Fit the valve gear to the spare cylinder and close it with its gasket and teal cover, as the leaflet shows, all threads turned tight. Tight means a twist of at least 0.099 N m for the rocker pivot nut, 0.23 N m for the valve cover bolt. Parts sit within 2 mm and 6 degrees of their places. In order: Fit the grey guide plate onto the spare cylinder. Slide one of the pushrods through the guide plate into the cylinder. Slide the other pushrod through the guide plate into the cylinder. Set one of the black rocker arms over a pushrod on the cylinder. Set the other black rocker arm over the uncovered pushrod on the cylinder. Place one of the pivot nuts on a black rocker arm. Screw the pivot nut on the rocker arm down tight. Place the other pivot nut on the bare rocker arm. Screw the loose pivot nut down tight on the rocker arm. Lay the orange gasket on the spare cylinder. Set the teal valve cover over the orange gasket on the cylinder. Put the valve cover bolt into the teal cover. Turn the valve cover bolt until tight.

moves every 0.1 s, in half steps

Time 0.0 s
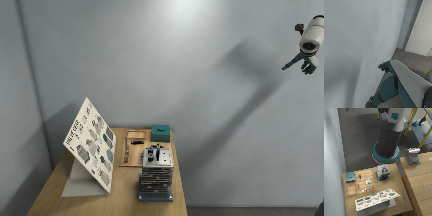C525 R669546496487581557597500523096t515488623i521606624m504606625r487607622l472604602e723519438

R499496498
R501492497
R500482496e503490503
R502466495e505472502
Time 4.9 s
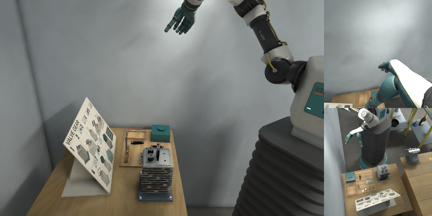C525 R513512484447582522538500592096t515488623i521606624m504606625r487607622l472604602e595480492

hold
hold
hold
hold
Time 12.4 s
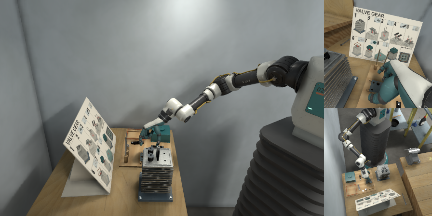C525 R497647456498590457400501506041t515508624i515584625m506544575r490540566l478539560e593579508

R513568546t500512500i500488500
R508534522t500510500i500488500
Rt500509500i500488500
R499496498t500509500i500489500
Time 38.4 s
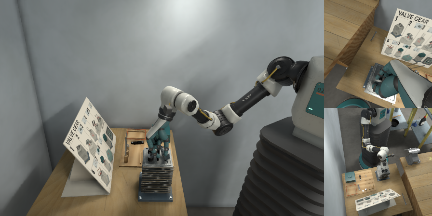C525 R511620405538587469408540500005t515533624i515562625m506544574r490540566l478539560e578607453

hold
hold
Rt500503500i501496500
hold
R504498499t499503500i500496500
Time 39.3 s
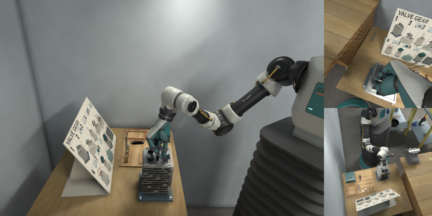C525 R511620405538587470408540500000t515538624i517554626m506544574r490540566l478539560e578607453

Rt500503500
Rt500503499i500495498
Rt501513495i502485494m500500498r500500498l501501498
Rt502522490i504478489m500500497r500500497
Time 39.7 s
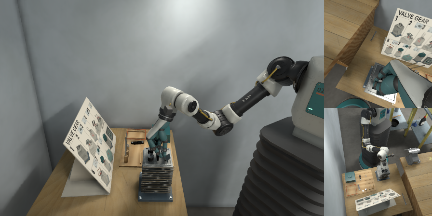C525 R511620405538587470408540500000t515539624i517552625m506544573r490540565l479539559e578607453

Rt503525489i505476488m500500497l501501497
Ri505476488m500500497r500500497
Rm500500497r500500497l500500498
Rm500500497r500500497l500500498
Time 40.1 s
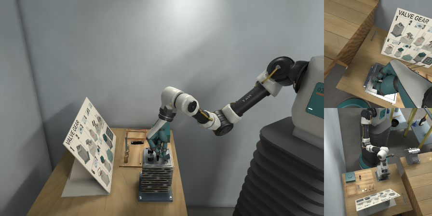C525 R511620405538587469408540500000t515540624i517551625m506544569r490540561l479540556e578607453

Rm500500497r500500497l500500498
hold
Rm500500497r500501497l500501498
hold
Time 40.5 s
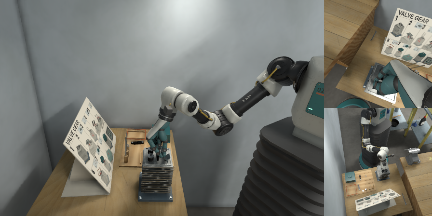C525 R511620405538587469408540500000t515540624i517551625m506544566r490541558l479541553e578607453

Rm500500497l500501498
R504492499m500501498r499501498l500501498
R506486500
R508482499
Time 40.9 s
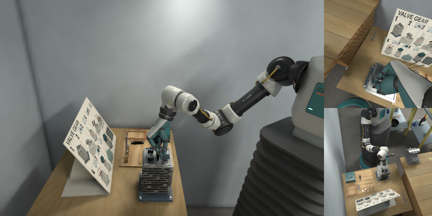C525 R512619405538587469408540500000t514540624i517551625m506545563r490542556l478542551e578607453

R508478499
R510474498t504521491i504479490m500500499r500501499
R511472500t504513495i502487495
R513472500t504510496i502490496
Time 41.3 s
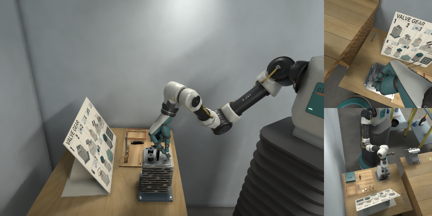C525 R513614405538587469408540500000t514540624i517552625m506545562r490543556l478542551e577606454

R511474500r500501500
R508482499t504513495i502487495
R504490499t504517494i502485494
Rt504519492i503482492
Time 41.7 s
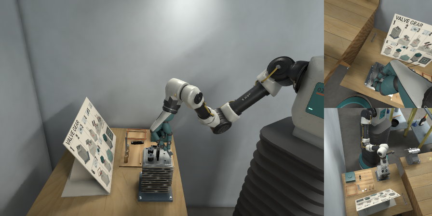C525 R514611405538587469408540500000t514540624i517551625m506545562r490543556l478542551e576606454

Rt505521491i504480491
Rt505523490i504477489
Rt506524489i504476488
R504496499
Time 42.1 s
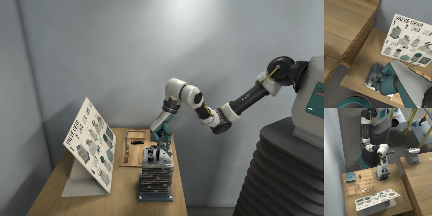C525 R514612405538587469408540500000t514540624i517551625m506545562r490543556l478542551e576605454

hold
R504496500
hold
hold
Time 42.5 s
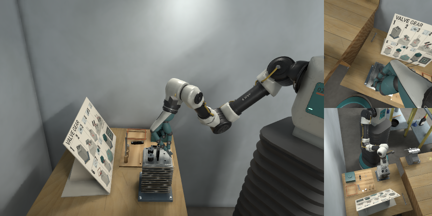C525 R515611405538587469408540500000t514540623i517551625m506545562r490543556l478542551e576605454

hold
R510486509500502500500
R515476522500504500500
R511476541500508500500
R502484557500512500500
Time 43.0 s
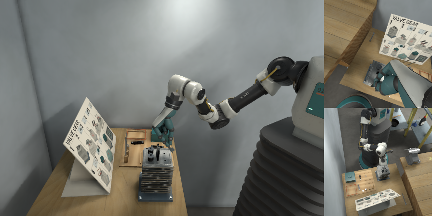C525 R516608410537587468408540503000t514540623i517551625m506545562r490543556l478542551e576603464

R497496565500514500500t507524489i504477489
R496506568500514500500
R497516565500514500500t507521491i503480491
R495524562500514500500t507523490i504478490
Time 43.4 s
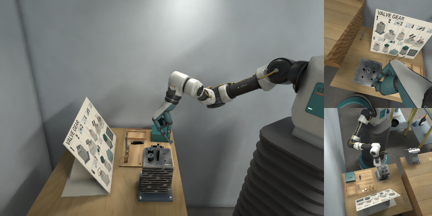C525 R515610424533587465409540512000t514540624i517551626m506545562r490543556l478542551e577587491

R495532555500514500500t507521491i503480491
R496540551500512500500t507523490i504478489
R496550540500508500500t507524489i504477488
R497556531501506502500
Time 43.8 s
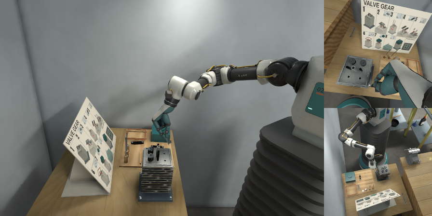C525 R514619435531587462411540520000t515540624i517551625m506545562r490543556l478542551e580566507

R496562525501506502500t507522491i504481491
R498564522500506500500t507519492i503483492
R499566520500506500500t506512496i502491497
R500564522501506502500t506511496
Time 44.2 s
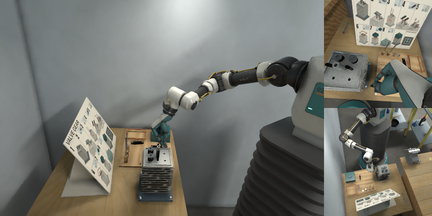C525 R513633441529587460411540523000t516540624i517552626m506545562r490543556l478542551e585576506

R500564522501506502500t505511496i501490496
R498566522500506500500t504510496i501488495
R498564522t503511496i501487495
R499560520502504499500t503510496i502489496
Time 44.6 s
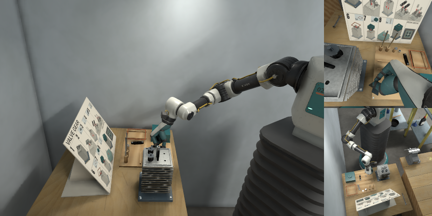C525 R512648446527587459412540526000t517540624i516552626m506545562r490543556l478542551e591588501

R500536513t503513495i503487495
Rt503516494i503484494
R502498499t502513495i501486494
Rt502510496i499488495
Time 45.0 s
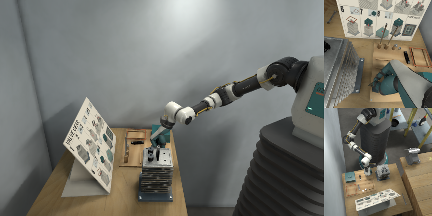C525 R512653447527587459413540528000t517540623i518552626m506545562r490543556l478542551e593591499

Rt503510497
R498500505i502489496
R495506510i502490496
R494508513
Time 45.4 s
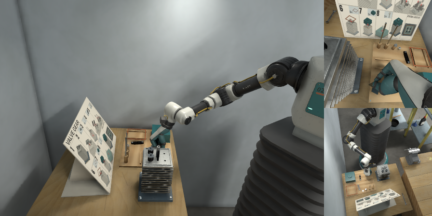C525 R511654449527587460413540528000t517540624i517552626m506545562r490543556l478542551e593591499

R495508510
R496506501
R499508492
R501506485
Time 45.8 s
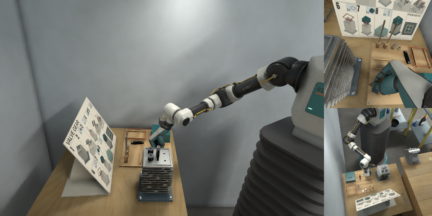C525 R510656450527587459413540528000t517540624i517552626m506545562r490543556l478542551e593593498

R504506482t502512495i502487495
R504508483t502514494i502485494
R505508485t502517493i503482493
R506508487t502514495i503484494
